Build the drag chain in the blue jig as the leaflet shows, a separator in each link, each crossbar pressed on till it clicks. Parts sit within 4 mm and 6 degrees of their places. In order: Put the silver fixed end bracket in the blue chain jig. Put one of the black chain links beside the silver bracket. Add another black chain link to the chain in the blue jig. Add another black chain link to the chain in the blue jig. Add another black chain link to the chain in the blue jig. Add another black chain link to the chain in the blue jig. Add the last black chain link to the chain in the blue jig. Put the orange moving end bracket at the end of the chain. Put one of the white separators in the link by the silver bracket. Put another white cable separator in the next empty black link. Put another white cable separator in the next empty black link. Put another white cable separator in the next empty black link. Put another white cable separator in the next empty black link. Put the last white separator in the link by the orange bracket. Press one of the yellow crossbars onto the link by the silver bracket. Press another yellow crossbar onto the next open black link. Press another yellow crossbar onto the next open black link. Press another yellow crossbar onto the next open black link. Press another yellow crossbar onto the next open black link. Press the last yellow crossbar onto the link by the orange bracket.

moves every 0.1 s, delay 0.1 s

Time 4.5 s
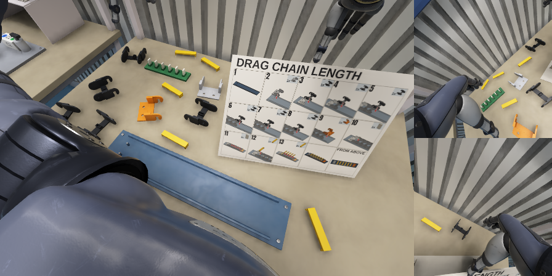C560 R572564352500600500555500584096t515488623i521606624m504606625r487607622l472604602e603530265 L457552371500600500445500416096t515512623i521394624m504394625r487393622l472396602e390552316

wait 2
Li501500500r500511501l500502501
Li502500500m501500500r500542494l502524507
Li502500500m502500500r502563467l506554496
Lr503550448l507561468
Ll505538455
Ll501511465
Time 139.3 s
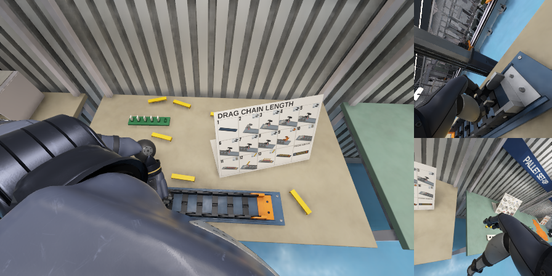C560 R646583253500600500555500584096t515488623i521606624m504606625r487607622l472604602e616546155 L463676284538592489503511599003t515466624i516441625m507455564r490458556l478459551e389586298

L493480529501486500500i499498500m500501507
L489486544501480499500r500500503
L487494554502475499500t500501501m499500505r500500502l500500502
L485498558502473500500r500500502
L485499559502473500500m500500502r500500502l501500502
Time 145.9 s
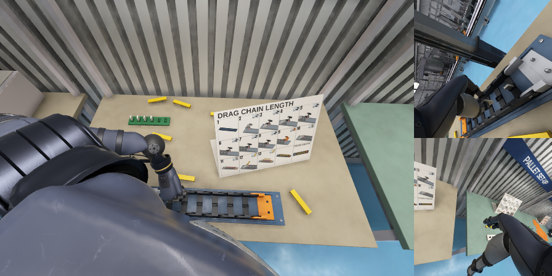C560 R646583253500600500555500584096t515488623i521606624m504606625r487607622l472604602e616546155 L477667285541591500500500600000t515459624i516445625m506454563r490458556l478458551e391587301

L500511498499501500500
L500504500
hold
hold
L499501502496500502500
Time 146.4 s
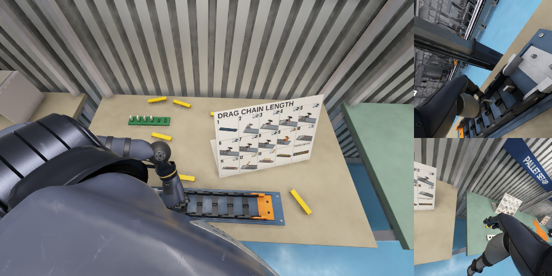C560 R646583253500600500555500584096t515488623i521606624m504606625r487607622l472604602e616546155 L478672282541591498505501600000t515459624i516445625m506454563r490458556l478458551e394593299

L499502504492501503500
L500506504493501502500
L500511503496500501500
L500511501498500500500
L500508500
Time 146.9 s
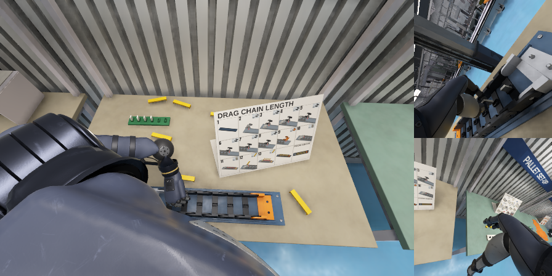C560 R646583253500600500555500584096t515488623i521606624m504606625r487607622l472604602e616546155 L478675284538592489505510599000t515459624i516445625m506454563r490458556l478458551e397597299

L500507500
L499507500
L500505500
L500504500
hold
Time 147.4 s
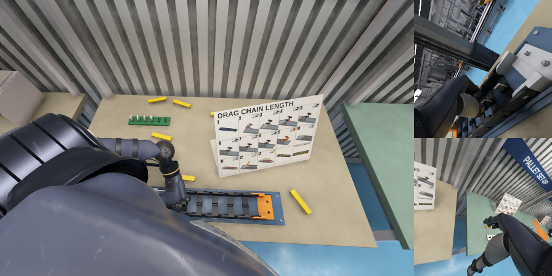C560 R646583253500600500555500584096t515488623i521606624m504606625r487607622l472604602e616546155 L478678284538592488505511599000t515459624i516445625m506454563r490458556l478458551e398598299

hold
L500500500
hold
hold
hold
L500500500
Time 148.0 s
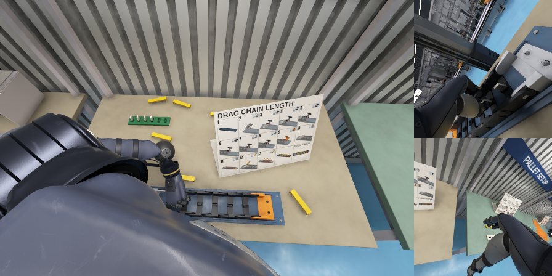C560 R646583253500600500555500584096t515488623i521606624m504606625r487607622l472604602e616546155 L478678284538592488505510599000t515459624i516445625m506454563r490458556l478458551e398598299

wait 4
Lt501494498i501506498
L500501500t500501500i500499500
Lt500502500i500498500
L500500500t500503500i500497500
L500498500t500503500i499497500
L500496500t500507500i499494500m500501503r500501502l500501502
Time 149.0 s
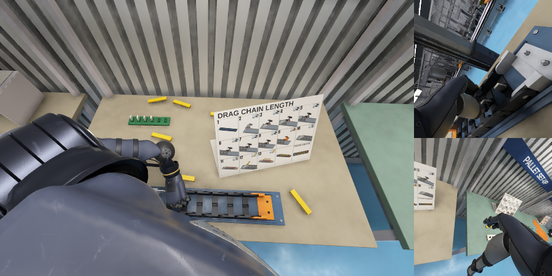C560 R646583253500600500555500584096t515488623i521606624m504606625r487607622l472604602e616546155 L478678284538592488505510599000t515463625i516442625m506454563r490458556l478458551e398598299

L500491500i499497500r500501504
L499485502500499500500i500498500m500501507r500503505l501502505
L494480512500494500500m500503506r500501506l500501503
L488479524500488500500m500502505
L481486538501482500500m500501503r500499503l501501503
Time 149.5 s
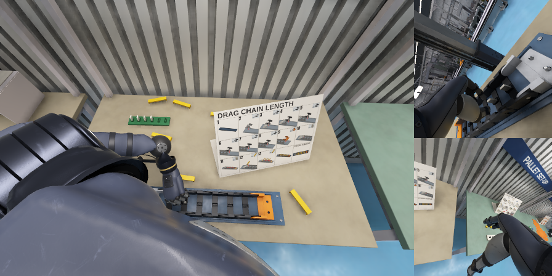C560 R646583253500600500555500584096t515488623i521606624m504606625r487607622l472604602e616546155 L476671287539592491499510599006t514469625i516438626m507457570r490460563l478460556e395593301

L476494548502478500500m500500502r500500502
L474498552502476500500r500500502l501501503
L475499553502475499500m500499502
L475499553502475500500
L475499552502475501500l500500501
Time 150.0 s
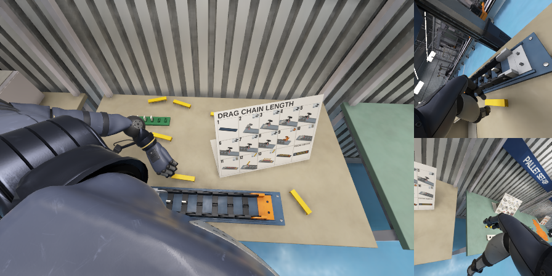C560 R646583253500600500555500584096t515488623i521606624m504606625r487607622l472604602e616546155 L463668314538592510457508590006t515469625i516438626m507457573r490460566l479461559e387574304

L476499552502475501500
L476499553502475500500
L475499553502475501500
L476499552502475501500
L476498553502475501500
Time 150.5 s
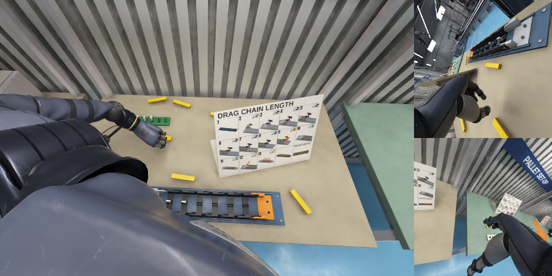C560 R646583253500600500555500584096t515488623i521606624m504606625r487607622l472604602e616546155 L448667347526592530418504557006t515469625i516438626m507457574r490460566l479461560e385569303

L476498553502475502500
L477499553502476502500
L477499553501476502500
L479499549501477502500
L481501543501480501500
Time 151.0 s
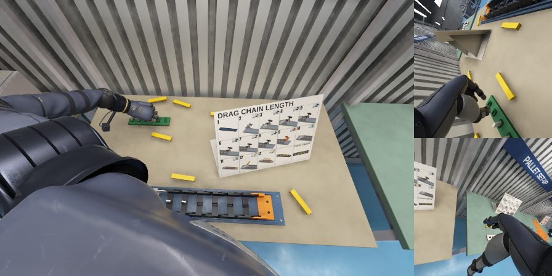C560 R646583253500600500555500584096t515488623i521606624m504606625r487607622l472604602e616546155 L435666376507592539401501515006t515469625i516438626m507457574r490460566l479461560e387575304

L487507528501487501500
L494512513501493501500
L499509504
hold
hold
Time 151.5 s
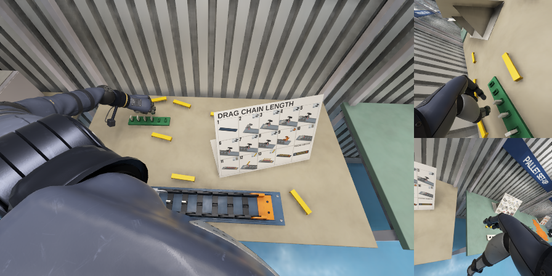C560 R646583253500600500555500584096t515488623i521606624m504606625r487607622l472604602e616546155 L431670384501591541400500502006t515469625i516438626m507457574r490460566l479461560e390581305

hold
L500506499
L500512499
L501516499e507512501
L501516500
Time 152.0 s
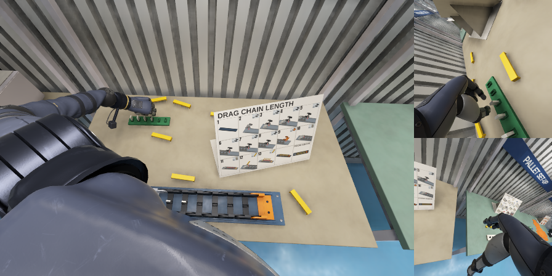C560 R646583253500600500555500584096t515488623i521606624m504606625r487607622l472604602e616546155 L431674384501591541400500502006t515469625i516438626m507457574r490460566l479461560e392584305

L500514500
L500511500
hold
hold
L500500499
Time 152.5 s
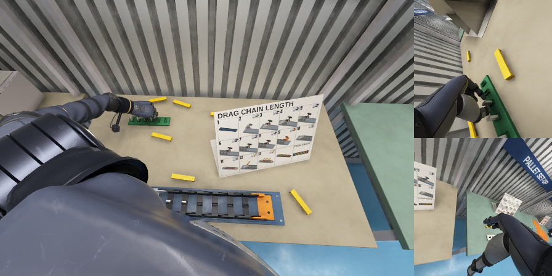C560 R646583253500600500555500584096t515488623i521606624m504606625r487607622l472604602e616546155 L431679384501591541400500502006t515469625i516438626m507457574r490460566l479461560e394588305

hold
L500500500t500495500i500504500
Lt500494500i500505500
Li500505500
Lt501495500i501506500
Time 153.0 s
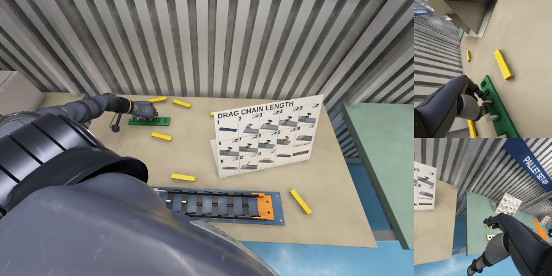C560 R646583253500600500555500584096t515488623i521606624m504606625r487607622l472604602e616546155 L431679384501591541400500502000t515464625i516442626m507457574r490460566l479461560e394588305

Lt501495500i501506500
Lt500495500i501506500
Lt500496498i500505498
Lt501491496i502509496m500500498r500500498l500499498
Lt502485494i502512495m500500497r500500497l501500497
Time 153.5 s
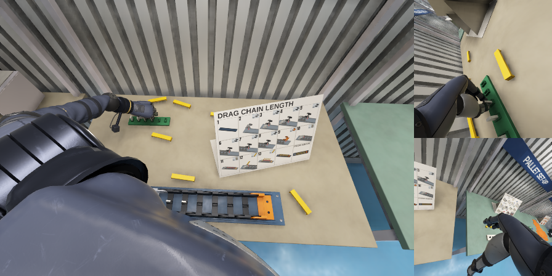C560 R646583253500600500555500584096t515488623i521606624m504606625r487607622l472604602e616546155 L431679384501591541400500502000t515463625i516448626m507457574r490460566l479461559e394588305

Li502510495m500500497l501500497
Lm500500497r500500497l501500497
L500498500m500500497r500500497
L500496500t502487495m500500497r500500497l500500498
L500491500i502513495m500500497r500500497l500500498
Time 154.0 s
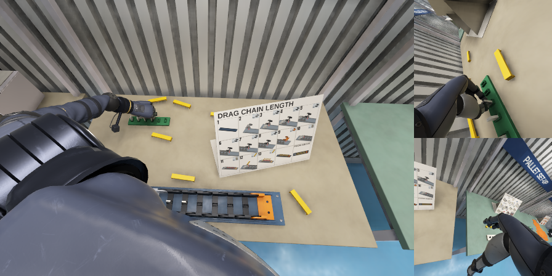C560 R646583253500600500555500584096t515488623i521606624m504606625r487607622l472604602e616546155 L431678384501591541400500502000t515460624i517446626m507457568r490460561l479461555e394588305

L501484498500501500500
L505474491500504500500m500500497r500499497l500499498
L511469481500508500500
L519478466500515500500e485467499
L526490455500521500500m500499498r499499499l500499499e490476498
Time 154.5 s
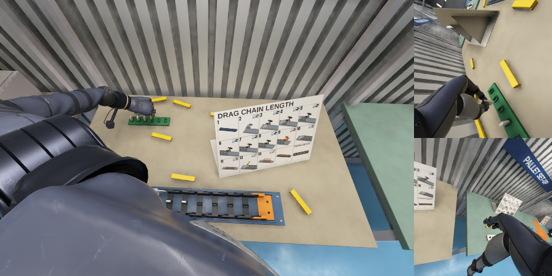C560 R646583253500600500555500584096t515488623i521606624m504606625r487607622l472604602e616546155 L436666376505591541401499515000t515460624i516446626m507457565r490459557l479460552e387574304

L529497450499523500500e494485498
L530500450499523500500e496490498
L529501450500523499500m500499499r500499499l500499499e498493500
L529500450500523499500e499494501
L529500450499523500500e502497505
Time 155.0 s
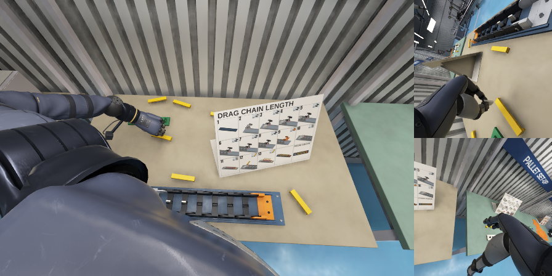C560 R646583253500600500555500584096t515488623i521606624m504606625r487607622l472604602e616546155 L453666348522591535416499555000t515460624i516446626m507455563r490458556l478458551e385567304

L530500450499523500500
L530499451500523500500
L529500451499523500500
L529500451499523500500
L530500451499522499500
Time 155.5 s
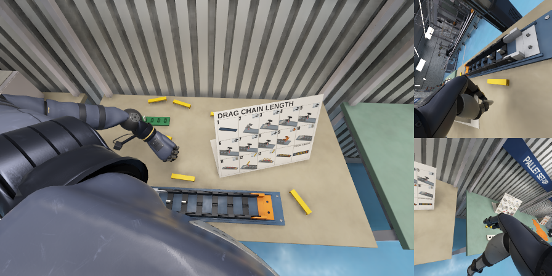C560 R646583253500600500555500584096t515488623i521606624m504606625r487607622l472604602e616546155 L468666323533591523444499583000t515460624i516446626m507455563r490458556l478458551e386570305

L530500450499522499500
L530500451500523500500
L530499451500523500500
L530500452500522500500
L528503456500520500500
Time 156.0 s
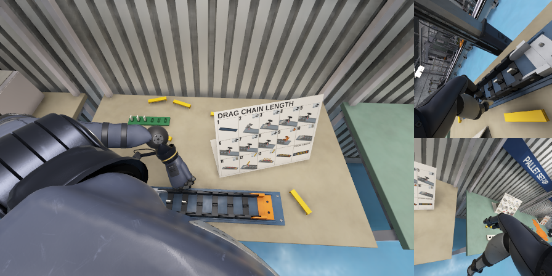C560 R646583253500600500555500584096t515488623i521606624m504606625r487607622l472604602e616546155 L484666295541591507483500599000t515460624i516446626m507455563r490458556l478458551e392587303

L523506463499517500500
L514512478499511501500
L505516492
L500512498
hold
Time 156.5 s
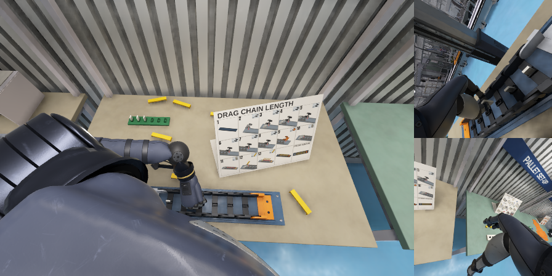C560 R646583253500600500555500584096t515488623i521606624m504606625r487607622l472604602e615546155 L493671282540592498505500600000t515460624i516446626m507455563r490458556l478458551e403603301

hold
hold
L500500502495500500500
L500501504491499500500
L499506504492498500500
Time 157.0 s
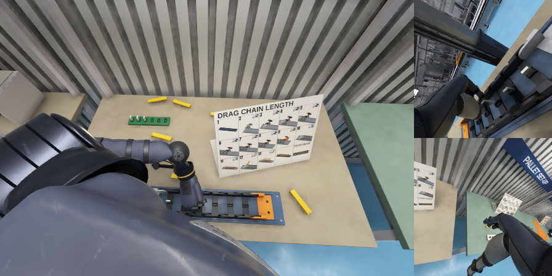C560 R646583253500600500555500584096t515488623i521606624m504606625r487607622l472604602e616546155 L492672282540591494504505600000t515460624i516446626m507455563r490458556l478458551e404604301

L499511502494499499500
L499511501
L500509500
L500507499
L500506500
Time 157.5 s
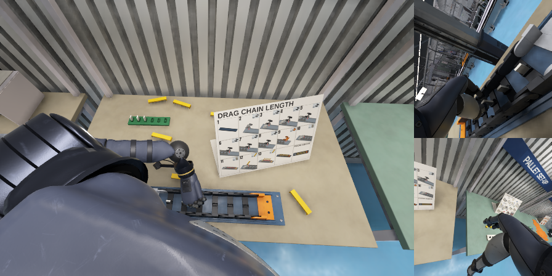C560 R646583253500600500555500584096t515488623i521606624m504606625r487607622l472604602e616546155 L492677283541590488503512599000t515460624i516446626m507455563r490458556l478458551e406606300

L500505500
L500504500
hold
hold
hold
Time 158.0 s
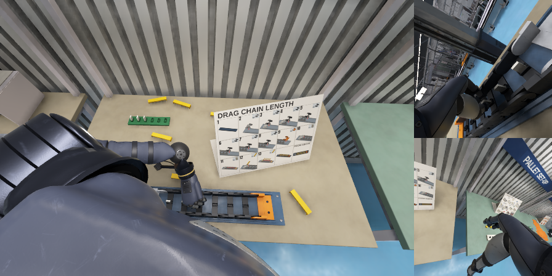C560 R646583253500600500555500584096t515488623i521606624m504606625r487607622l472604602e616546155 L492678283541590488503512599000t515460624i516446626m507455563r490458556l478458551e406606299

Lt501494499i501507498
Lt500499500i500501500
Lt500501500i500499500
L500500500t500503499i500497499
L500499500t500504499i499496499
L500496500t500506500i499494500m500500502r500501502l500501501
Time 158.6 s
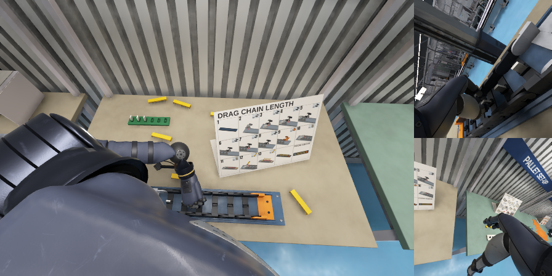C560 R646583253500600500555500584096t515488623i521606624m504606625r487607622l472604602e616546155 L492678283541590488503512599000t514462624i516444626m507455563r490458556l478458551e406606299

L500490500m500502506r500503503l501503503
L499485502500499500500m500501504r500501506l500501504
L492481510500495500500m500501507r500501504l500501503
L484479521500490500500r500500503l501501505
L475486534501485500500m499500505r500500502
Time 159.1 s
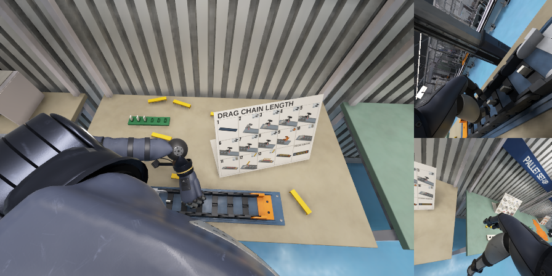C560 R646583253500600500555500584096t515488623i521606624m504606625r487607622l472604602e616546155 L491672284541590490500512599006t514468624i515438626m507456568r490460561l478460555e403602301

L469495543502480500500r500500502l501500504
L466499548502478500500m500500502r500500502
L466499548501478500500r500500502
L467499548501478501500m500500501r500500502
L467499548502478501500
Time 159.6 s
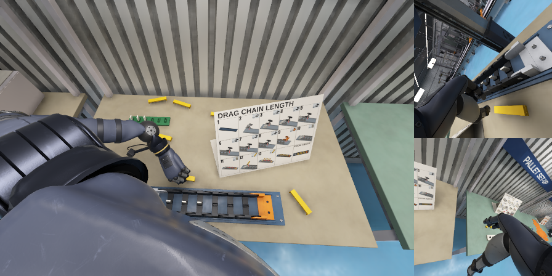C560 R646583253500600500555500584096t515488623i521606624m504606625r487607622l472604602e616546155 L475668308542591506465510593006t514468624i515438626m507456574r490460565l479461560e390583303

L467499547502478501500
L467499547502478501500
L467499547502478501500
L467499547501479502500e496490498
L468499548501479502500e498498497
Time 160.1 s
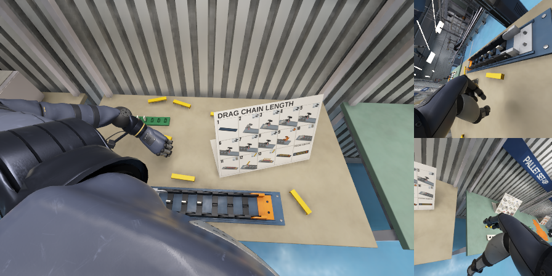C560 R646583253500600500555500584096t515488623i521606624m504606625r487607622l472604602e616546155 L457667335533591525430506571006t514468624i515438626m506456574r490460566l479461560e385571302

L468499549502478502500e498507491
L468499547501478502500e499509492
L468499547501478502500e502508500
L468499549501478502500e504507504
L468500548501478502500e506509507
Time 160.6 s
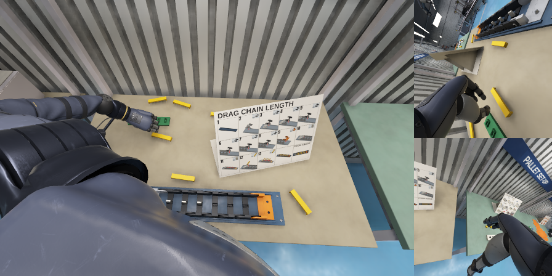C560 R646583253500600500555500584096t515488623i521606624m504606625r487607622l472604602e616546155 L438667362517591537407503537006t514468624i515438626m506456574r490460566l479461560e384573300

L471500544501480501500e507508508
L475501538501482501500
L484506526500488502500
L492511512500494501500
L498509504
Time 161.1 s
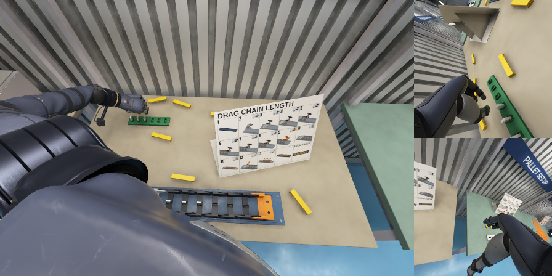C560 R646583253500600500555500584096t515488623i521606624m504606625r487607622l472604602e616546155 L423668383502592540400501504006t514468624i515438626m506456574r490460566l479461560e388578304

hold
hold
hold
L499506500
L499512500
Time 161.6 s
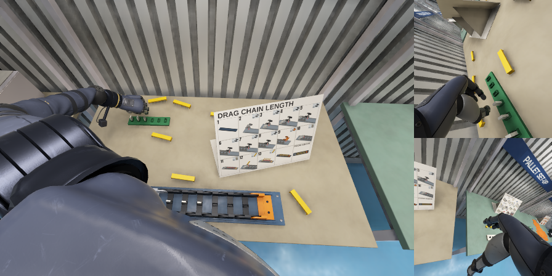C560 R646583253500600500555500584096t515488623i521606624m504606625r487607622l472604602e616546155 L422671384501591541400500502006t514468624i515438626m506456574r490460566l479461560e390582304

L500515500
L500516500
L500514499500500501500
L500510499
L500505500
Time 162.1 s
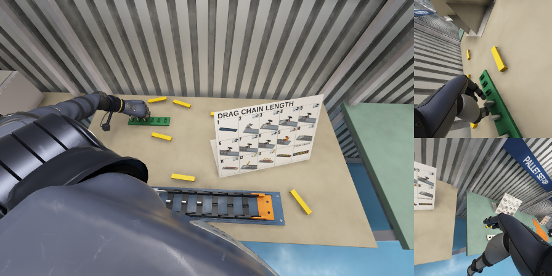C560 R646583253500600500555500584096t515488623i521606624m504606625r487607622l472604602e616546155 L422678384501591541400500502006t514468624i515438626m506456574r490460566l479461560e393588304

L500502500
hold
hold
Lt501497501i501505500
Lt501496501i501506500
Lt501495500i501506500
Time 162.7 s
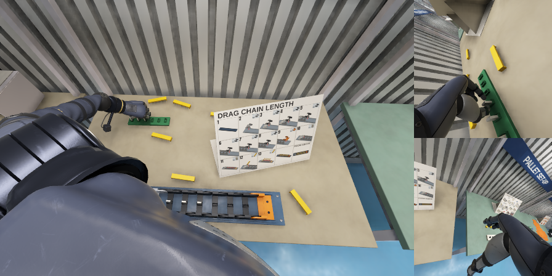C560 R646583253500600500555500584096t515488623i521606624m504606625r487607622l472604602e616546155 L422679384501591541400500502002t515466625i516441626m506456574r490460566l479461560e394589304

Lt500494500i500506500
Lt500494500i501506500
Lt500495500
Lt500496498i501507498
Lt501490496i501510496m500500497r500500498l500500498
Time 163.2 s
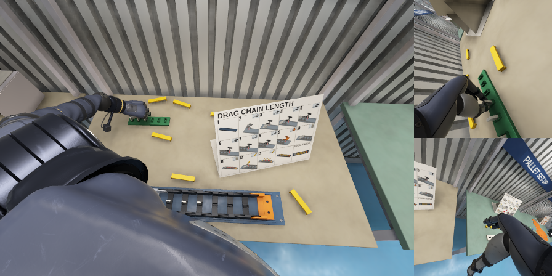C560 R646583253500600500555500584096t515488623i521606624m504606625r487607622l472604602e616546155 L422679384501591541400500502000t515462626i517446626m506456574r490460566l479461560e394589304

Lt502485494i502513495r500500497
L500499500i502511495m500500497r500500497l501500497
L500496500t502485495i502509496m500500497r500500497
L500490500m500500497r500500497l501500497
L501484498500501500500m500500497r500500497
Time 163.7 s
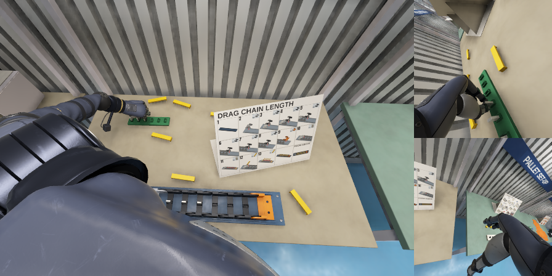C560 R646583253500600500555500584096t515488623i521606624m504606625r487607622l472604602e616546155 L423678384501591540400500502000t515464625i517449625m506456570r490460562l479461556e394588304

L506474492500504500500e484471498
L514469482500508500500i501509496m500500497r500499497l500500498
L525478469500514500500
L534490458500519500500i501508496m500500497l500500498
L537497455500520499500e494485498
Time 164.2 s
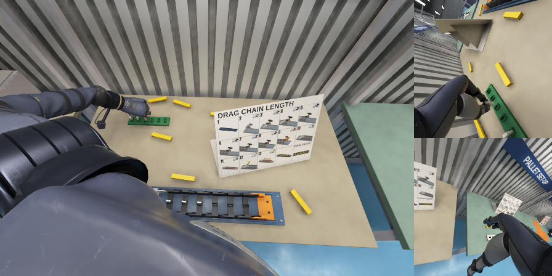C560 R646583253500600500555500584096t515488623i521606624m504606625r487607622l472604602e616546155 L431666374507591540402499518000t515464625i517449625m506456566r490459558l479461553e386574303

L537500455499521499500t502484494i501508496m500499498r499499499l500499499
L537500455499521500500
L536500454500521500500e501494505
L536500454500521500500r500499499l500499499e502496506
L537500455500521499500e504503506
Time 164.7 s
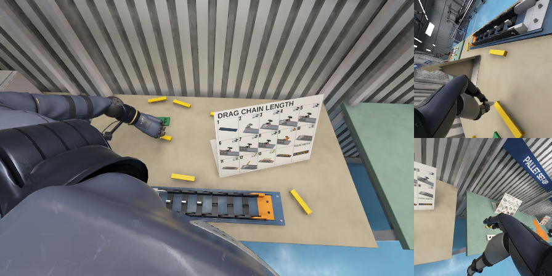C560 R646583253500600500555500584096t515488623i521606624m504606625r487607622l472604602e616546155 L454666346523591534418499558000t515464625i517449625m506455563r490458557l478459552e385568304

L537500455499520499500
L537499455499520500500
L537500455499521500500
L537500455500521500500
L537500455500521500500
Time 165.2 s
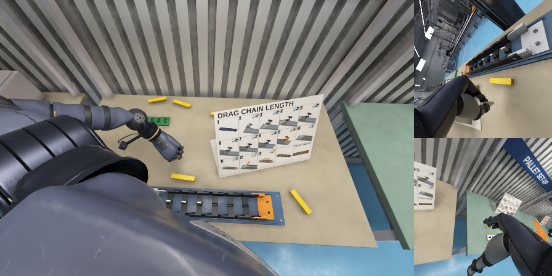C560 R646583253500600500555500584096t515488623i521606624m504606625r487607622l472604602e616546155 L472666323533591523443499582000t515464625i517449625m506455563r490458556l478459551e387574305

L538499455499521500500
L538500455499520500500
L538500456500520500500
L538500456500521500500
L537500456499520500500
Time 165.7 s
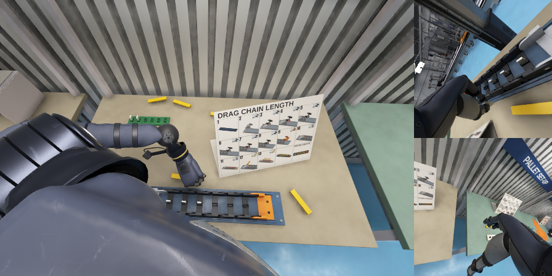C560 R646583253500600500555500584096t515488623i521606624m504606625r487607622l472604602e616546155 L493666298539591509479499598000t515464625i517449625m506455563r490458556l478459551e398594304

L534503459499518500500
L529507466500516500500
L517512480500510500500
L506516492t503484495i501507497r500499499
L500511498
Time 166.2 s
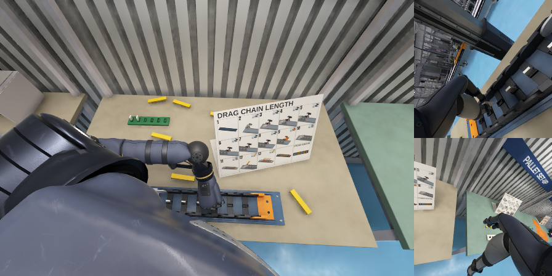C560 R646583253500600500555500584096t515488623i521606624m504606625r487607622l472604602e615546155 L507670281540592498506499600000t515464625i517449625m506455563r490458556l478459551e416612303

L499504500
hold
hold
L500503500499499500500
L500506500498497501500
